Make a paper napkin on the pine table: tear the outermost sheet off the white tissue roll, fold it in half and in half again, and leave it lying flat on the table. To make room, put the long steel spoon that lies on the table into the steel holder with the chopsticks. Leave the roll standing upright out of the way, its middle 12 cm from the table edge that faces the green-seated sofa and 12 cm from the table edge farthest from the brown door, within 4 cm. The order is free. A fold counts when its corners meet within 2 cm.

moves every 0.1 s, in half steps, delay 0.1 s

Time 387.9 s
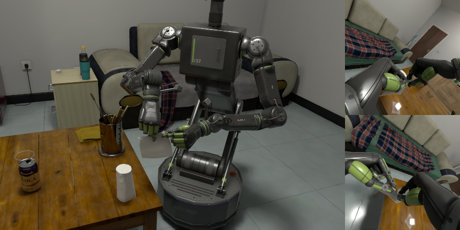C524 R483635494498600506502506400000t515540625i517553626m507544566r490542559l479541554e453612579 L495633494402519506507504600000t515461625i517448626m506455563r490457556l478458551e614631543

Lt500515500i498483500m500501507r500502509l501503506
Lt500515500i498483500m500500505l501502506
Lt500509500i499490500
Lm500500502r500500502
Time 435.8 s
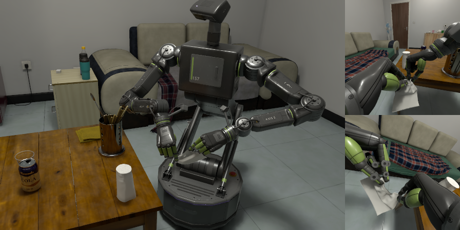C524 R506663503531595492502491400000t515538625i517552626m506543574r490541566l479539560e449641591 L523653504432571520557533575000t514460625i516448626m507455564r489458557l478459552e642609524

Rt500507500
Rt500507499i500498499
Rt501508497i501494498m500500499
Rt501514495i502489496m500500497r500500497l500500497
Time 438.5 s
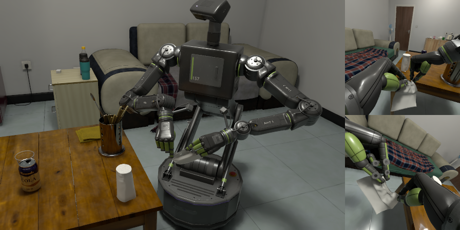C524 R501660504512598484491485402000t514538626i517550625m507545563r490543556l478541551e449641591 L519652503425562522551532580000t514460625i516448626m507455564r489458557l478459552e641615526

R461486505495514519500 L466498495509496511500
R457484506495514519500 L459498495509496511500
R455486507495514519500 L456498494509494511500
R457486506494514520500 L456498494507494512500
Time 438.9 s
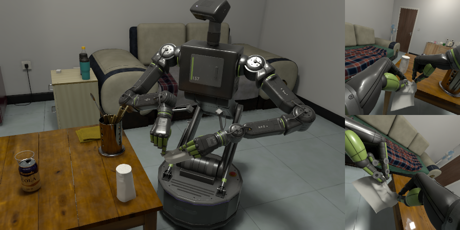C524 R492657505496598481483480404000t514538626i517550625m507545563r490543556l478541551e448640590 L512652501420554524546530583000t514460625i516448626m507455564r489458557l478459552e635622526

R455486504494516520500e487488498 L459498495507496512500
R455484504495516522500 L459498495509496511500
R455486504497514521500 L456500494509494511500
R450492503494512518500 L449502494508496509500
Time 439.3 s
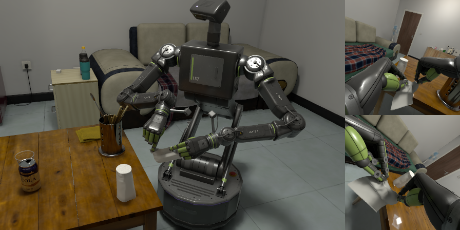C524 R481654505478595478475473407000t514538626i517550625m507545563r490543556l478541551e446637590 L502651500415546525540528587000t514460625i516448626m507455564r489458557l478459552e627631526

R443496503496512517500 L440504495506496510500e443530500
R438498503496512517500 L437506497505496509500e438532503
R437498501495512515500 L439508496507496507500
R440498502495510515500 L439508496507496507500
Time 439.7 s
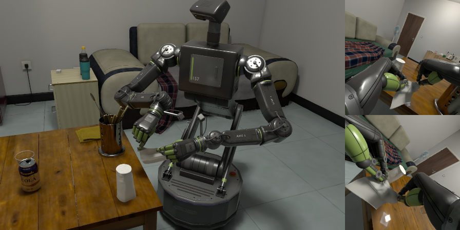C524 R468653506464591478471466410000t514538626i517550625m507545563r490543556l478541551e442636593 L489653499411538525536526589000t514460625i516448626m507455564r489458557l478459552e615638527

R444496501497510514500 L441506496505496509500
R459500502498506508500 L458504497
R474500500 L476504499
R483502499 L483500499
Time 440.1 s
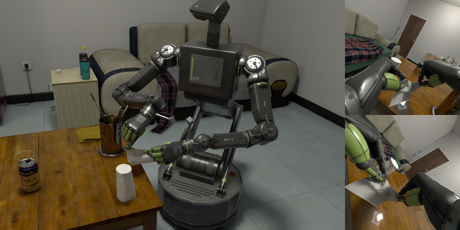C524 R457654506456587478469462413000t514538626i517550625m507545563r490543556l478541551e439634597 L477655498409534524533525591000t514460625i516448626m507455564r489458557l478459552e602644529

R486502500 L486500500
R491500501 L491500501
hold
hold
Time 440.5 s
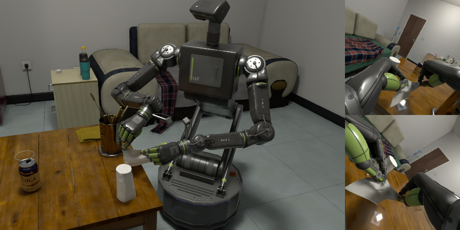C524 R454654505456587478469462413000t514538626i517550625m507545563r490543556l478541551e438634598 L475655498409534524533525591000t514460625i516448626m507455564r489458557l478459552e599644530

hold
hold
L501498502
hold
hold
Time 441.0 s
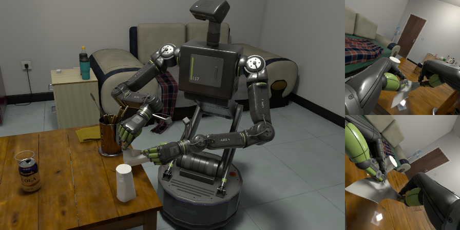C524 R454654505456587478469462413000t514538626i517550625m507545563r490543556l478541551e437634598 L475655498409534524533525591000t514460625i516448626m507455564r489458557l478459552e599644530

hold
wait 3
L504498500
L508498497
L509498499
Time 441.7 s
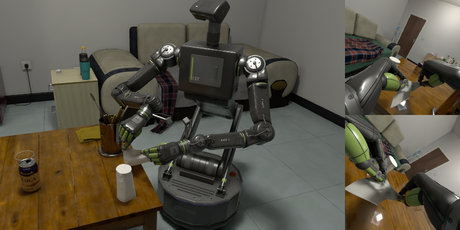C524 R454654505456587478469462413000t514538626i517550625m507545563r490543556l478541551e437634598 L475655498409534524533525591000t514460625i516448626m507455564r489458557l478459552e599644530

L509496499
R501498502 L509498499
L508498497
L508498497
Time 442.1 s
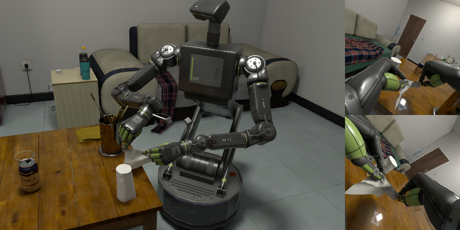C524 R454654505456587478469462413000t514538626i517550625m507545563r490543556l478541551e438634598 L477655497409534524533525591000t514460625i516448626m507455564r489458557l478459552e600644529

L508496497
L509498499
L501498502
hold
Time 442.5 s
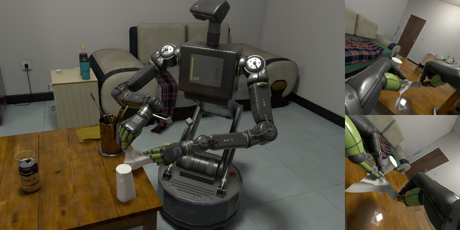C524 R454654505456587478469462413000t514538626i517550625m507545563r490543556l478541551e438634598 L478655497409534524533525591000t514460625i516448626m507455564r489458557l478459552e602644529

hold
hold
hold
hold
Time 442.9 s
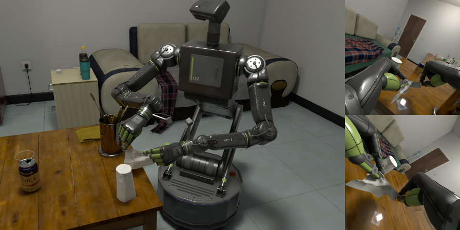C524 R454654506456587478469462413000t514538626i517550625m507545563r490543556l478541551e438634598 L477655497409534524533525591000t514460625i516448626m507455564r489458557l478459552e601644529

hold
hold
hold
hold
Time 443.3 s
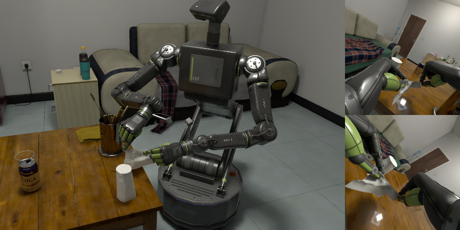C524 R454654506456587478469462413000t514538626i517550625m507545563r490543556l478541551e438634598 L477655497409534524533525591000t514460625i516448626m507455564r489458557l478459552e601644529

hold
hold
hold
hold
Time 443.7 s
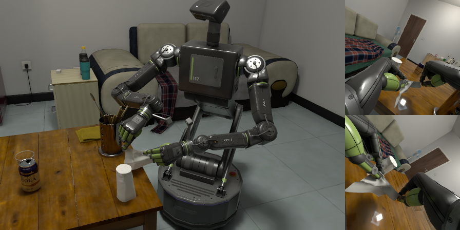C524 R454654506456587478469462413000t514538626i517550625m507545563r490543556l478541551e438634598 L477655497409534524533525591000t514460625i516448626m507455564r489458557l478459552e601644529

hold
hold
hold
hold
R506500513 L505500516502498499500
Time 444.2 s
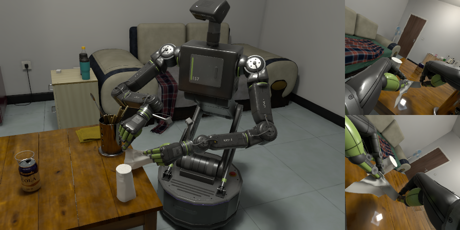C524 R454654506456587478469462413000t514538626i517550625m507545563r490543556l478541551e438634598 L477655497409534524533525591000t514460625i516448626m507455564r489458557l478459552e601644529

R509502525501502502500 L507502531503494498500
R508504532500502504500 L509502537502492496500
R508504532 L509502537502492496500
R509504530502500503500 L509502537503494498500
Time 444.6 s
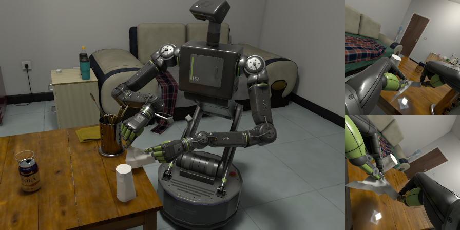C524 R455655511455586479469462413000t514538626i517550625m507545563r490543556l478541551e437635601 L479656503409535521530522593000t514460625i516448626m507455564r489458557l478459552e603648533

R507504526502502503500 L507504534503494498500
R504510514 L505510520507494496500
R501518502 L503518508512496497500
R501522497 L500522500515496498500
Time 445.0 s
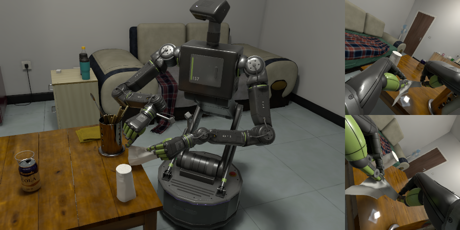C524 R456657515453586480469462413000t514538626i517550625m507545563r490543556l478541551e437636603 L480658508409537518526517595000t514460625i516448626m507455564r489458557l478459552e604652539

R500520493 L500522496517496497500
R498520482502502499500 L498522485522496494500
R495524470504504500500 L495522473526498493500
R495524465504504500500e512500474 L493524466529498494500e489464455
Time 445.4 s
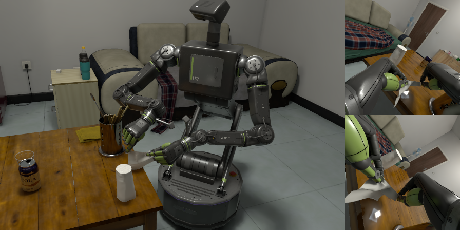C524 R456663512453586481467463413000t514538626i517550625m507545563r490543556l478541551e439638603 L479664506410537521523502597000t514460625i516448626m507455564r489458557l478459552e602652538

R493522466503504498500 L495524465529498494500
R493520466503504498500 L493522466526500493500
R493520466503504498500 L493520469526500493500
R493518466503504498500 L493520466526500493500
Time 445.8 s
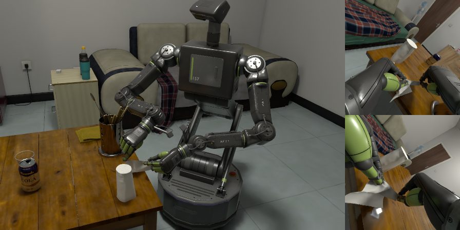C524 R454668504454588486464467413000t513538626i517550625m507545563r490543556l478541551e442638597 L478669499411536528522480595000t514460625i516448626m507455564r489458557l478459552e599644529

R494518468503504498500 L494518468525502494500
R497514476 L496514474520500495500
R498508485502502499500 L497508483516500495500
R497504488504502500500 L498506489512500497500
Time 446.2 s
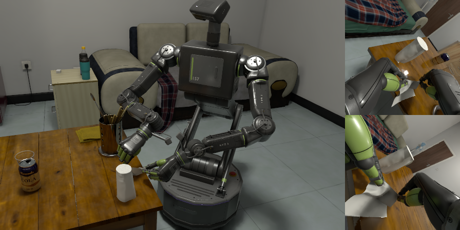C524 R453672498455588489461469413000t513538626i517550625m507545563r490543556l478541551e446639592 L476674493413534534521463590000t514460625i516448626m507455564r489458557l478459552e595634521

R497504488 L497506488511500498500
R497506488502502499500 L498508489512500497500
R498506489 L497504488510500496500
R500502493 L500500493506500499500
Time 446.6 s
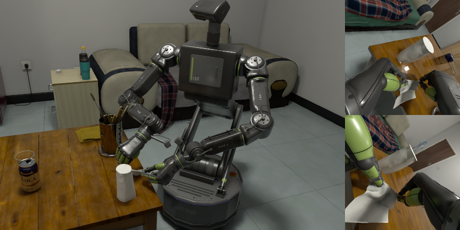C524 R452674495455589492460472413000t513538626i517550625m507545563r490543556l478541551e448639589 L476675490413533537520454587000t514460625i516448626m507455564r489458557l478459552e592628517

R502498499500500500500 L501498497
R501496502
hold
hold
hold
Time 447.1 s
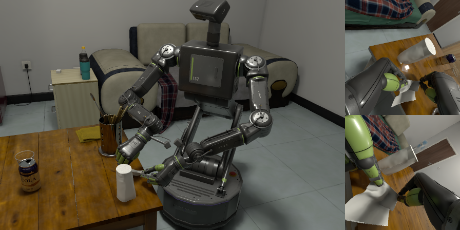C524 R452674495455589492460472413000t513538626i517550625m507545563r490543556l478541551e448638589 L476676489413533538520453586000t514460625i516448626m507455564r489458557l478459552e590626516

hold
Lt502494498i501505498m500501502r500500502l501501501
Lt501503499i500496500m500500506l501502503
Lt501509499i498488500r500500505l501502506
Lt501510499i499489499m499500506r500501504
Lt500507500m499501504
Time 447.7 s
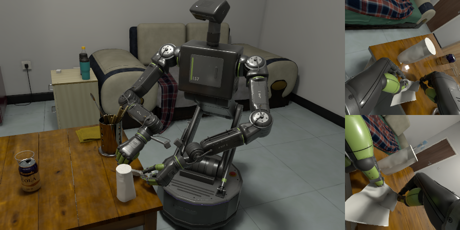C524 R452674495455589492460472413000t513538626i517550625m507545563r490543556l478541551e448638589 L475676489413533538520453586002t515465624i516441626m507455570r490458561l479461557e590626516

Li500498500m500501503r500500502l500500502
Lr500500502
Lm500500501r500500502
hold
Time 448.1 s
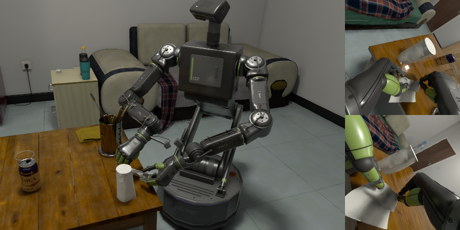C524 R452674495455589492460472413000t513538626i517550625m507545563r490543556l478541551e448638589 L476676489413533538520453586008t515470624i516436626m506457574r490459564l478461559e590626516

Lr500501501
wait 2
L504496502
L509494499
L516492495
L524488492
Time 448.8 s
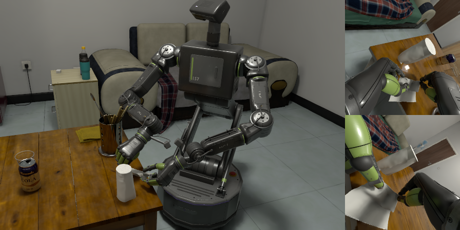C524 R452674495455589492460472413000t513538626i517550625m507545563r490543556l478541551e448638589 L476675489413533538520453586009t515470624i516436626m506456574r490460566l479461559e591626516

L530484491496500500500
L534482493492500503500
L534480498485500507500
L532476502477500509500
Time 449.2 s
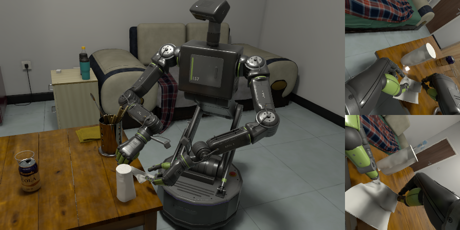C524 R452674495455589492460472413000t513538626i517550625m507545563r490543556l478541551e448638589 L482673486413533537520455587009t515470624i516436626m506456574r490460566l479461559e598625515

L529474505472500512500
L528474506469500514500
L528476506468502513500
L526478508469504510500
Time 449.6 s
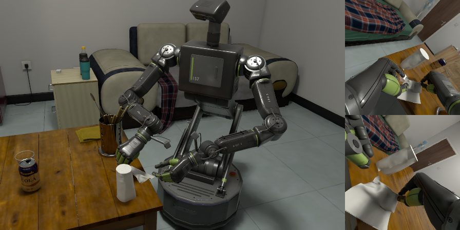C524 R452674495455589492460472413000t513538626i517550625m507545563r490543556l478541551e448638589 L489668487410532530523475594009t515470624i516436626m506456574r490460566l479461559e607633521

L525486510470508505500
L524494516471512499500
L520502518472514494500
L518510522472518489500
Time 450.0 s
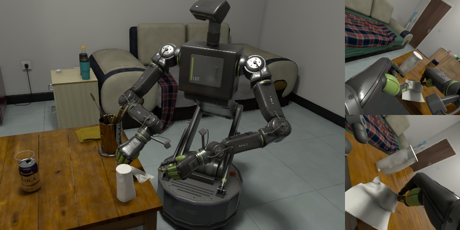C524 R452674495455589492460472413000t513538626i517550625m507545563r490543556l478541551e448638589 L494665489411536528529498596009t515470624i516436626m506456574r490460566l479461559e614636525

L518510522473520486500
L521510522474518485500
L521510522474518485500
L518510522473520486500
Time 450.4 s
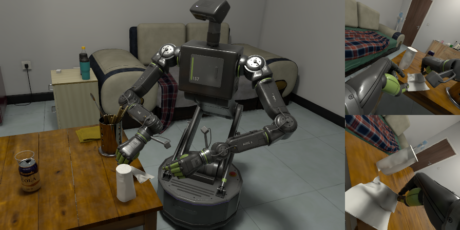C524 R452674495455589492460472413000t513538626i517550625m507545563r490543556l478541551e448638589 L499668493419550531543514589009t515470624i516436626m506456574r490460566l479461559e618631522

L516510523473520486500
L519512523474520485500
L519512523474520485500
L518510522474518485500
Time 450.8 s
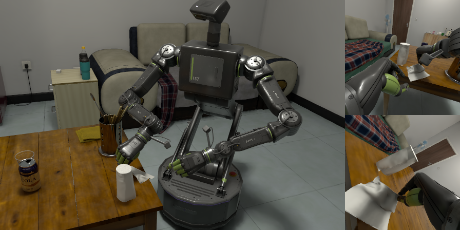C524 R452674495455589492460472413000t513538626i517550625m507545563r490543556l478541551e448638589 L503671498430564531558526578009t515470624i516436626m506456574r490460566l479461559e621624519

L517510524474518485500
L517512524473520486500
L517512524473520486500
L517512524474520485500
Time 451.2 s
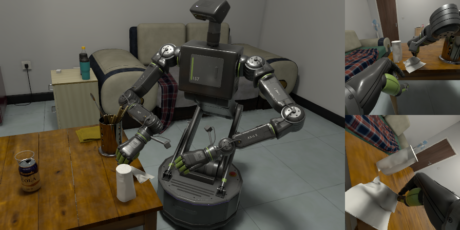C524 R452674495455589492460472413000t513538626i517550625m507545563r490543556l478541551e448638589 L508675502442577525571533562009t515470624i516436626m506456574r490460566l479461559e622618517

L517512524474520485500
L519512523474518485500
L520512525474518485500
L517512524473520486500
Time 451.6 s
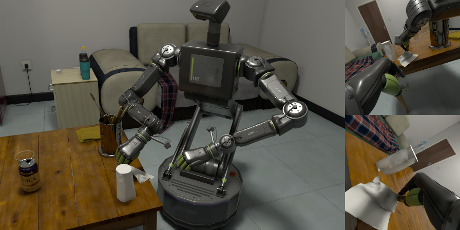C524 R452674495455589492460472413000t513538626i517550625m507545563r490543556l478541551e448638589 L513678507454587517583535544009t515470624i516436626m506456574r490460566l479461559e623613515

L517512524473520486500
L519512526474518485500
L516512523477516486500e491474489
L514510519481514488500
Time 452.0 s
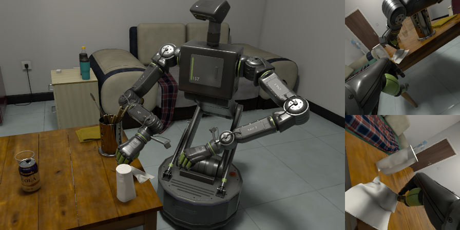C524 R452674495455589492460472413000t513538626i517550625m507545563r490543556l478541551e448638589 L517681512465594504591533524009t515470624i516436626m506456574r490460566l479461559e623609514

L509506515486512492500
L505502509491508496500
L501500506
hold
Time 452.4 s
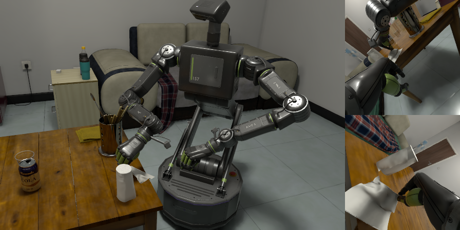C524 R452674495455589492460472413000t513538626i517550625m507545563r490543556l478541551e448639589 L520683514471595496595530512009t515470624i516436626m506456574r490460566l479461559e622606513

L500498500
hold
hold
hold
